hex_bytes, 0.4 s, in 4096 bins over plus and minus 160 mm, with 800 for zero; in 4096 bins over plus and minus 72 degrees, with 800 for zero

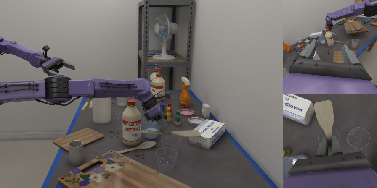R 115 472 995, 55 83 -14, -9 -11 -99, 18. L -378 283 1264, 84 20 -51, -55 36 -75, 83. Camera 1391, 0 30 95, 100 -1 0

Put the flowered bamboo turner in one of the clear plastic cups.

7BC7D689F7EF7FD81AFFF8008018018008008001E4
